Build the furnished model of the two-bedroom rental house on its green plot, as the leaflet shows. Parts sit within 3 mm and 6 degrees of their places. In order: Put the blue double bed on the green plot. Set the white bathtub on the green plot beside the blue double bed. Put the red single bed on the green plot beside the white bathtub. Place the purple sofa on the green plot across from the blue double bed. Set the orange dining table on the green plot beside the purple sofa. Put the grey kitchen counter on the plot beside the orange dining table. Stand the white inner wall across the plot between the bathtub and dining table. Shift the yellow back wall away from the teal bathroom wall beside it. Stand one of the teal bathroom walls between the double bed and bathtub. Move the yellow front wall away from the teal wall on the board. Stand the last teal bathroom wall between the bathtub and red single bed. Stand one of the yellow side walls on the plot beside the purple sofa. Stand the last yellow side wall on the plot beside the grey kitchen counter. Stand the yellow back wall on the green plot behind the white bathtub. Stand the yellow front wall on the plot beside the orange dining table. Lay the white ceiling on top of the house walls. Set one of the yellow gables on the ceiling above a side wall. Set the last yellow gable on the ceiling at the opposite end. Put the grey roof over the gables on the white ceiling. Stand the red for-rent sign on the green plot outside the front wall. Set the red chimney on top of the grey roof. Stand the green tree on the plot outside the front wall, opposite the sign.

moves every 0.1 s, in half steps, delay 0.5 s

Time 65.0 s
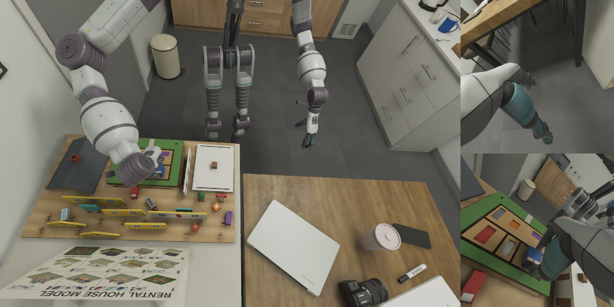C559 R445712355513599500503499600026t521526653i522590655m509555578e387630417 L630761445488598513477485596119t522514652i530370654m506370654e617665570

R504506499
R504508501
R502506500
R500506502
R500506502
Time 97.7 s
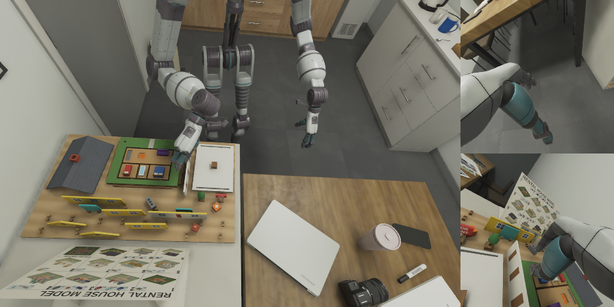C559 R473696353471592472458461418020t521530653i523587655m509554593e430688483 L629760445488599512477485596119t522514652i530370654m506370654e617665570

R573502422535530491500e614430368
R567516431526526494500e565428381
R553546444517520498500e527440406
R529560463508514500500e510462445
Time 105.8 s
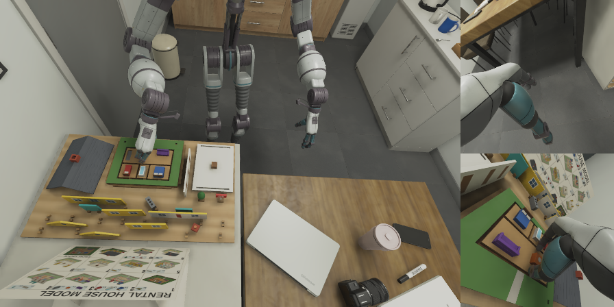C559 R424714375460592501494498400025t522525653i522589655m509554590e402671505 L630761445488599512477485596119t522514652i530370654m506370654e617665570

R527488399496548481500t499500500i500499500
R531500390495552478500t500501500
R531504390490552479500
R531502390488552481500e603522386
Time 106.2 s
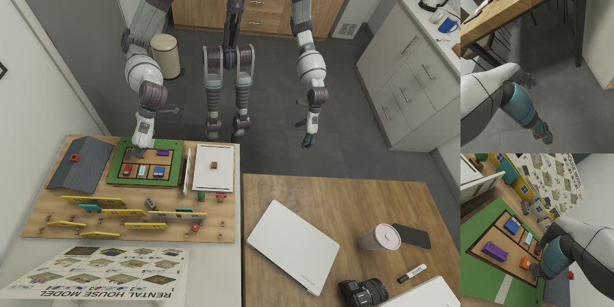C559 R424702372462593501491498400018t522531653i523584655m508554592e401671500 L630761445488599512477485596119t522514652i530370654m506370654e617665570

R530506394485552482500e599512395
R529512398483550484500e594504408
R524536419486540489500
R517554444489528493500
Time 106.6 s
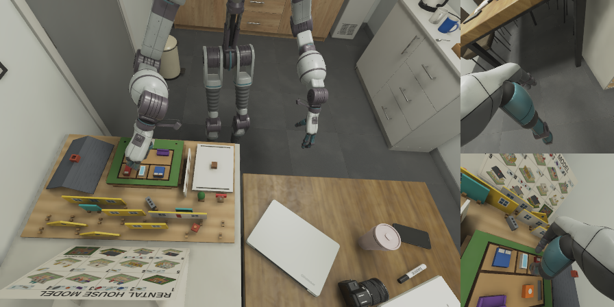C559 R430699354479597509459500409015t521532653i523582655m508554593e419683476 L630761445488599513477485596119t522514652i530370654m506370654e617665570

R508560473493516496500
R502550492
R500530500
hold
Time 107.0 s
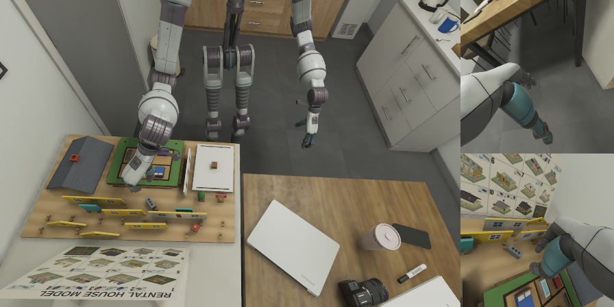C559 R437701331496600505428501430014t521533653i523583655m508554593e441686453 L629761445488598513477485596119t522514652i530370654m506370654e616665570

hold
hold
hold
hold
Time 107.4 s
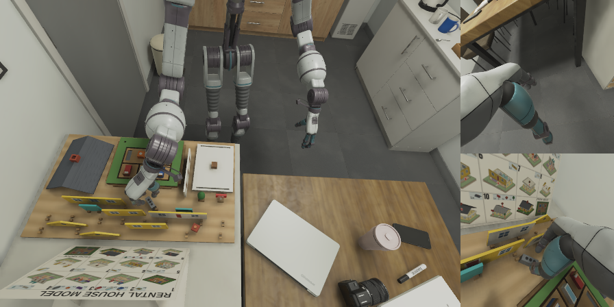C559 R440711323501600501419501441014t521533653i523583655m508554593e449686450 L630761445488598513477485596119t522514652i530370654m506370654e617665570

hold
R498500502
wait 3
R500510500
R500520500
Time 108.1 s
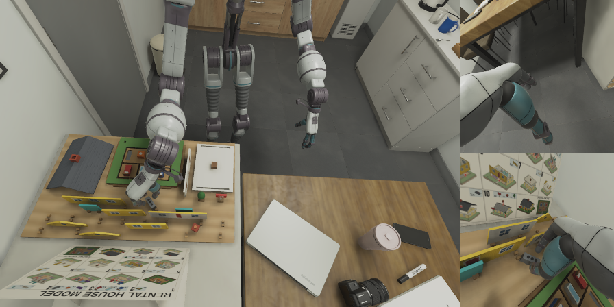C559 R440713323500600500419500441014t521533653i523583655m508554593e449687450 L630761445488599512477485596119t522514652i530370654m506370654e617665570

R500526500
R500522500t500501500i500497500
R500516500t500504500i500494500
R500512500t500504500i500494500
Rt500504500i501494500
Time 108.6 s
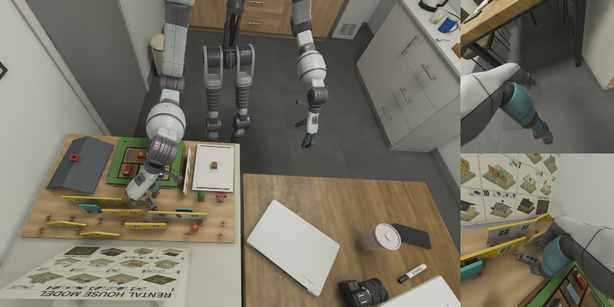C559 R439714324500600500419500441014t521533653i523583655m508554593e449687451 L630761445488599512477485596119t522514652i530370654m506370654e617665570

Rt500504500i501494500
R498500500t500504500i501494500
Rt500501500i500497499
Rt500504499i500495498m500500499
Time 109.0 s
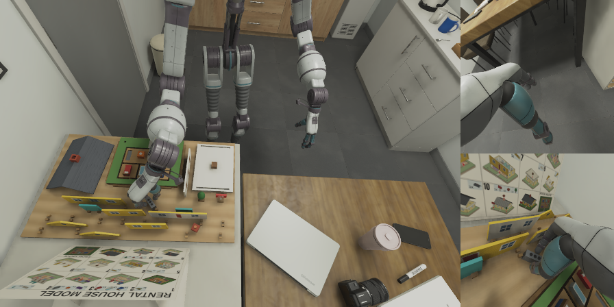C559 R439718324500600500419500441010t522536653i523579655m508554593e449687452 L630761445488599512477485596119t522514652i530370654m506370654e617665570

Rt500508498i501492497m500499496
R500498500t501509497i502491497
R500480500t501510497i502490497m500500496
R500460502500498500500m500500496e487496493
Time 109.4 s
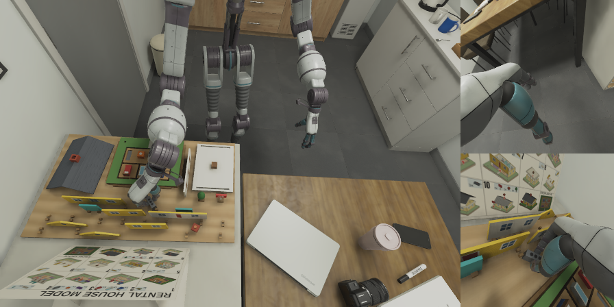C559 R439719324500600500419500441005t522538653i524574656m508554593e449687452 L630761445488599512477485596119t522514652i530370654m506370654e617665570

R496442507500490500500m500500496
R491440514502478500500m500500496
R484456525502464500500
R478476536502452500500m500500496
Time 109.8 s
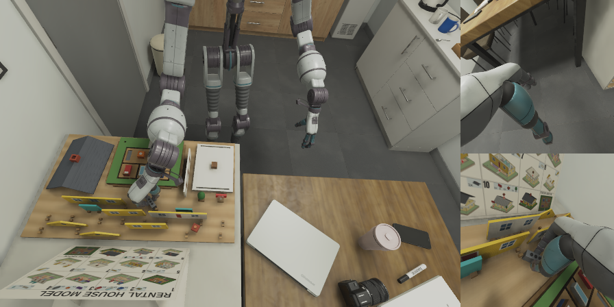C559 R439719324500600500419500441003t521539653i524572655m508553589e449687452 L630761445488598512477485596119t522514652i530370654m506370654e617665570

R474492541502444500500
R474494541500442500500m500501497
R472496543500442500500e395472565
R474496543502442500500
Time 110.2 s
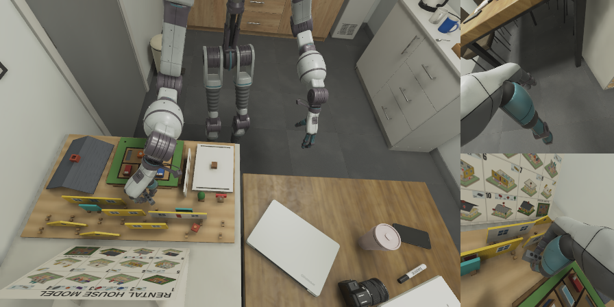C559 R438708325500600500424500435003t521539653i525573655m508554585e445686452 L630761445488598512477485596119t522514652i530370654m506370654e617665570

R472496543502442500500m500501499
R472496543500442498500
R472496543500440498500
R472496543500440498500
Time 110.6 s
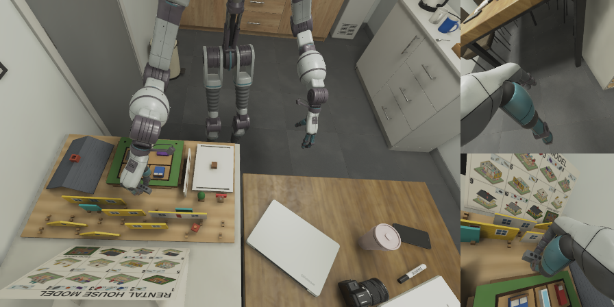C559 R433705333498600501454499411003t521539653i525573655m508554580e427684464 L629761445488598512477485596119t522514652i530370654m506370654e617665570

R472496543500442498500
R472498543500442500500
R472498543500442500500
R470500544500442498500e434432520
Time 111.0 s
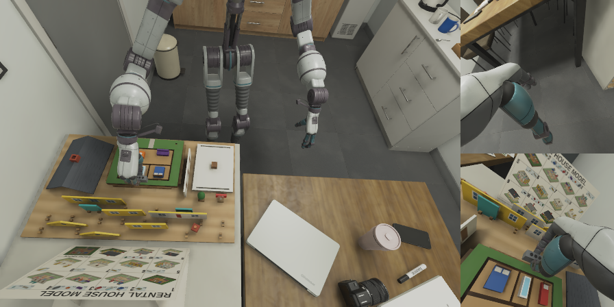C559 R427703343495600500500500400004t521539653i525573655m508556579e400672478 L630761445488598512477485596119t522514652i530370654m506370654e617665570

R470500542500442498500e446438514
R472502543500442500500e455446508
R470500542500442500500e463452502
R470504544500442500500t503510498i501491497
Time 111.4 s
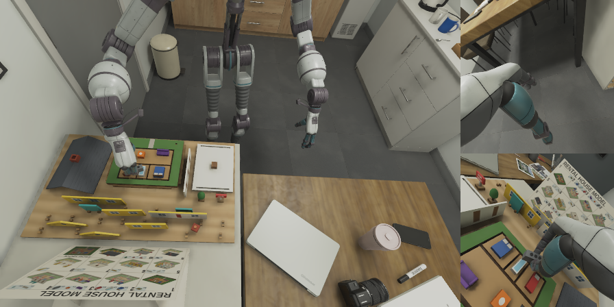C559 R422702351494600497537500407004t521539653i525573655m508556579e386661484 L630761445488599512477485596119t522514652i530370654m506370654e617665570

R470502541500442500500
R472512543500442500500
R473522537500446498500
R476532534500452498500
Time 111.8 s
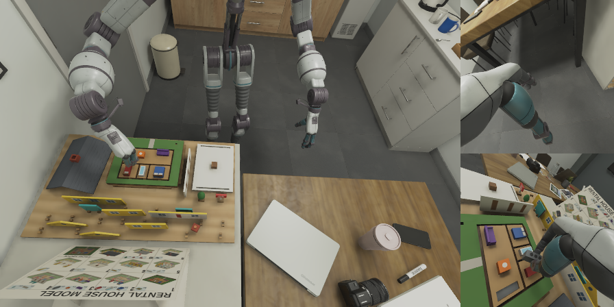C559 R416702361495600494576500435004t521539653i525573655m508556579e372645488 L630761445488599512477485596119t522514652i530370654m506370654e617665570

R483536523502466500500
R489534512502482500500
R495520505
hold
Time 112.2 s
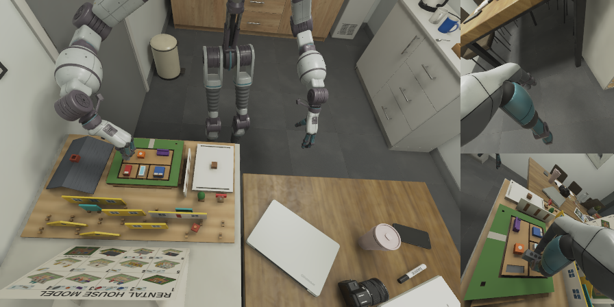C559 R410703370498600490596500472004t523539653i524573655m508556579e368639487 L630761445488599512477485596119t522514652i530370654m506370654e617665570

hold
Rt500509497
R500502500500498502500
R500504498500496502500
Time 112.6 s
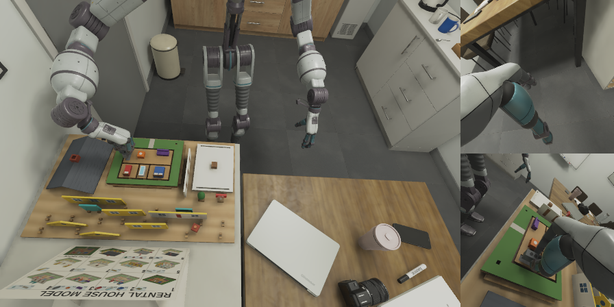C559 R407710374500600490600499493004t523539653i524573655m508556579e368639485 L630761445488598512477485596119t522514652i530370654m506370654e617665570

R501508496500494500500
R501508496500496500500
R500506498
R500506500
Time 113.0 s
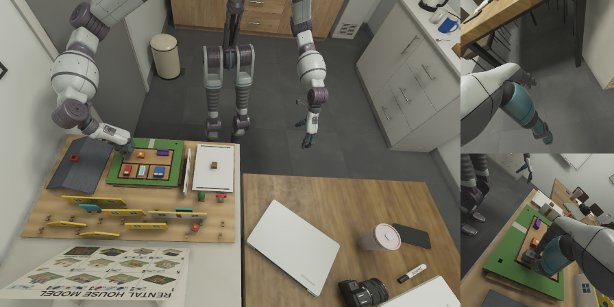C559 R407710374500600491600499493004t523539653i524573655m508556579e368639485 L630761445488599512477485596119t522514652i530370654m506370654e617665570

R502506500
R502504502
R499504504502500500500
R500508500510500500500
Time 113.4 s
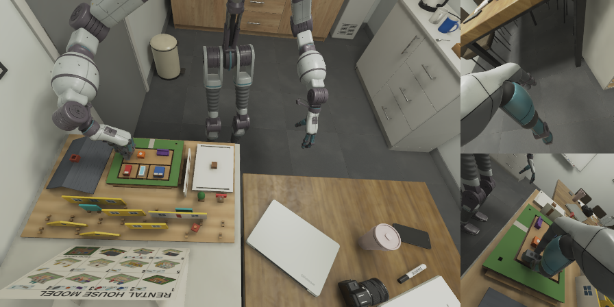C559 R407712373499600490600500496004t522539653i524573655m508556579e368639483 L630761445488598513477485596119t522514652i530370654m506370654e617665570

R499510496516500500500
R499508496513500499500
R498506500506500499500t503509498
hold
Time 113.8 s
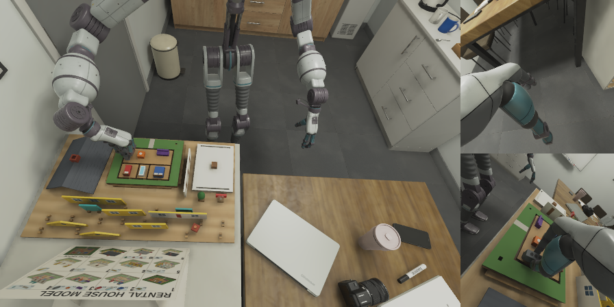C559 R407713373499600490600500496004t522539653i524573655m508556579e368640483 L630761445488599512477485596119t522514652i530370654m506370654e617665570

hold
R498496502
R500490502498500500500
R501488506484502497500
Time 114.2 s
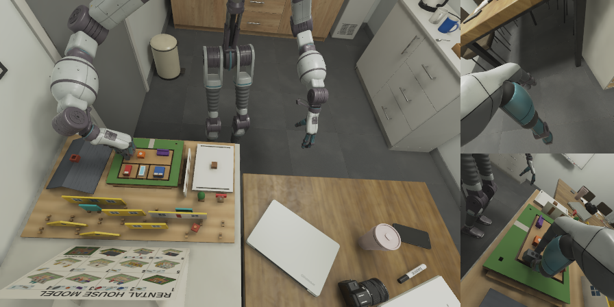C559 R408714373500600499600500496004t521540652i524573655m508556579e368639478 L630761445488598513477485596119t522514652i530370654m506370654e617665570

R500490508471504492500
R498494508477504493500
R499496504
hold
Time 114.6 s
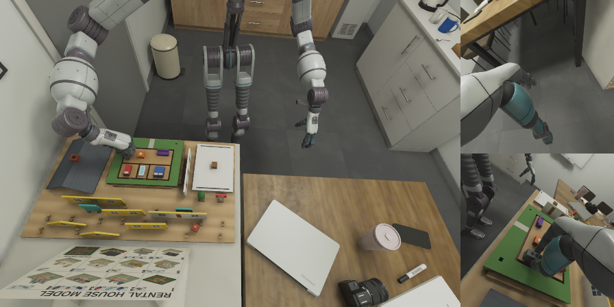C559 R407714373500600499600500496004t522540652i524573655m508556579e368639478 L630761445488598512477485596119t522514652i530370654m506370654e617665570

hold
hold
hold
hold
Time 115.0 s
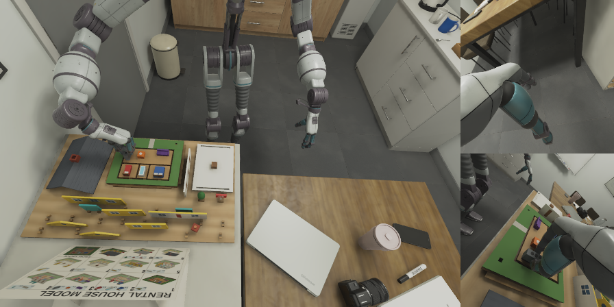C559 R407712374503599485600496494004t522540653i524573655m508556579e369641488 L630761445488599512477485596119t522514652i530370654m506370654e617665570

hold
hold
R500502498500496498500
R498502498499492496500
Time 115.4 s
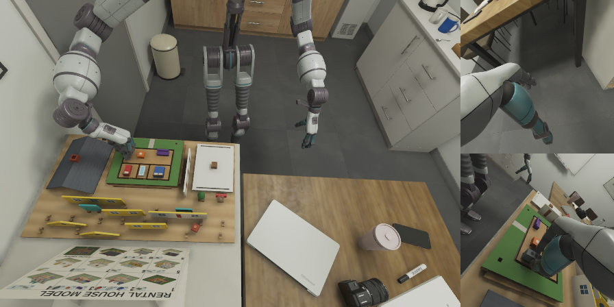C559 R407712374503599485600496494004t522540653i524573655m508556579e369641488 L630761445488598512477485596119t522514652i530370654m506370654e617665570

R498504498499492496500
R500506500500496498500
R502506500
R502506500
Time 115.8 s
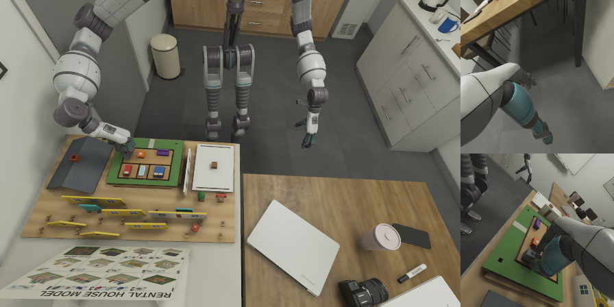C559 R407712374504599485600495494004t522540653i524573655m508556579e369641487 L630761445488599512477485596119t522514652i530370654m506370654e617665570

R499506504
R497504505502500500500
R498506502510500500500
R499510496516500500500
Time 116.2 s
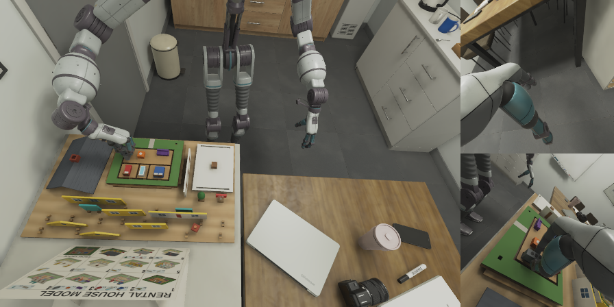C559 R407712374507599485600493499004t522540653i524573655m508556579e370642486 L630761445488598512477485596119t522514652i530370654m506370654e617665570

R499508494514500501500
hold
hold
hold
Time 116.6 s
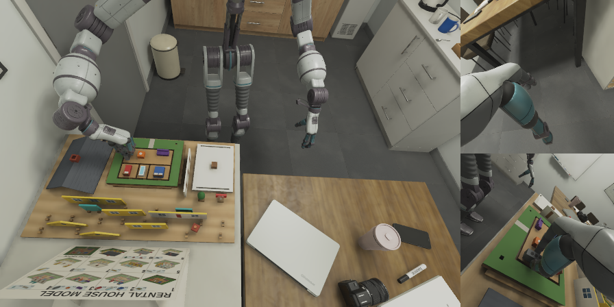C559 R407713374506599485600493499004t522540653i524573655m508556579e370642486 L630761445488599512477485596119t522514652i530370654m506370654e617665570

Rt500506499i501492498
Rt500502500i500497500
Rt501500500i500501500
Rt501500500
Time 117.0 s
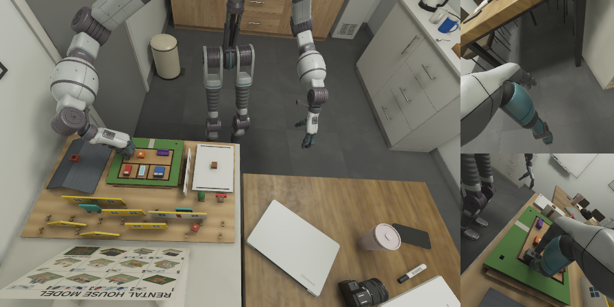C559 R407715374506600494600494498004t523540653i524573655m508556579e369641481 L630761445488598513477485596119t522514652i530370654m506370654e617665570

Rt500499499i500501499
hold
Rt500497500i500503500
R500498500t500495500i499505500
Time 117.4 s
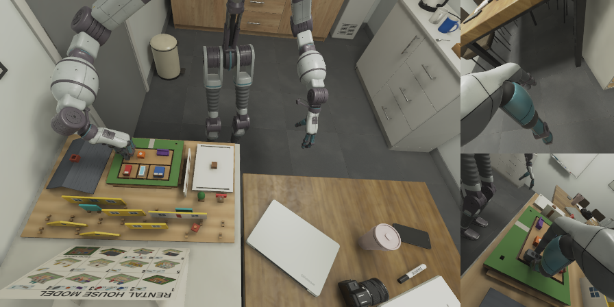C559 R407715374506600494600494498005t522539653i524574655m508556579e369641481 L630761445488598512477485596119t522514652i530370654m506370654e617665570

R500496500t500496500m500500502
R500488500t500498500i500504500
R500464500t500501501i500502500m500499508
R498444500m500499505
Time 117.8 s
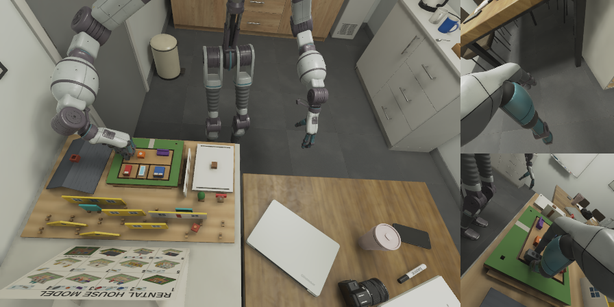C559 R407715374506600494600494498007t522538652i524575655m508556579e369641481 L630761445488599512477485596119t522514652i530370654m506370654e617665570

R500458500t499501500m500499508
R500484500t499500500m500500507
hold
hold
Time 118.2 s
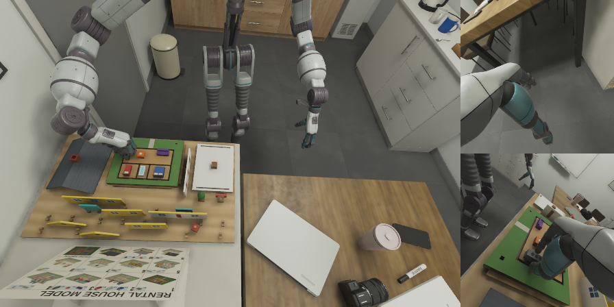C559 R407714374506600494600494498014t522534652i523580655m509556580e369641481 L630761445488599512477485596119t522514652i530370654m506370654e617665570

Rm500500501
hold
hold
hold
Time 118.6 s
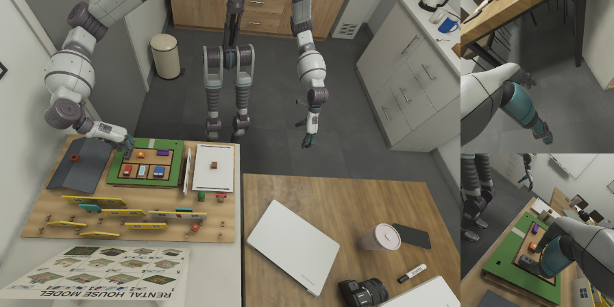C559 R407706374506600494600494498013t521535653i523582655m509554591e367638482 L630761445488598512477485596119t522514652i530370654m506370654e617665570

R500502498
hold
R500500500
hold
Rt500499500i500503500m500500501
Rt500489502i500514502m499502514
